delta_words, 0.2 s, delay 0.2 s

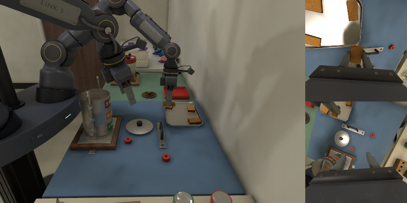R -76 261 562, 22 94 25, 46 12 -88, 63. L 77 396 774, -4 97 -23, -3 -24 -97, 36. Base. Camera 502, 1 45 89, 100 -1 0

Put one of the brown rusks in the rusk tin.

R right 1 up 20 away 49 tipaway 12 ccw 25 tipright 16 L left 78 up 86 near 27 tipnear 24 cw 9 tipleft 3 close 2 B500500500
